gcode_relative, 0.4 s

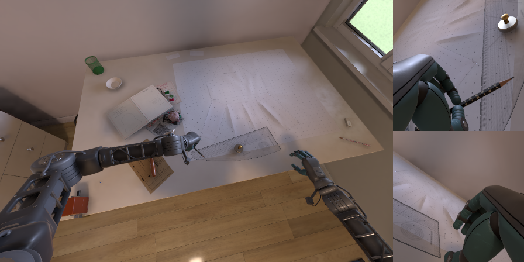R 497 -413 856, 49 18 -85, 80 29 52, 36, tips 15 21 124, 21 73 125, 4 72 125, -12 73 122. L 472 85 833, -1 1 -100, -87 49 2, 0, tips 18 -36 106, 19 -54 108, 6 -45 65, -10 -42 58. Base. Head 12 64. Camera 220 13 1557, 43 9 -90, 21 -98 0

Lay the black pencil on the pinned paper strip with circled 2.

T1 G91 G1 X0.0 Y0.0 Z0.0 A0.0 B0.0 C0.0 S36.5
T2 G91 G1 X80.1 Y-44.3 Z4.1 A-0.3 B-0.3 C-8.8 S0.4
